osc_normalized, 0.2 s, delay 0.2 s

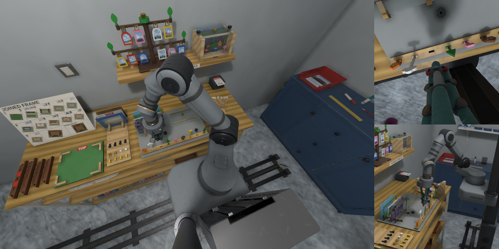R 394 193 154, 1 2 -100, 46 -89 -1, 11. Camera 5 146 862, 51 -18 -84, -34 -94 0

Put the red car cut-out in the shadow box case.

[0.095, -0.316, 0.055, 0.028, -0.026, -0.306, 1.00]
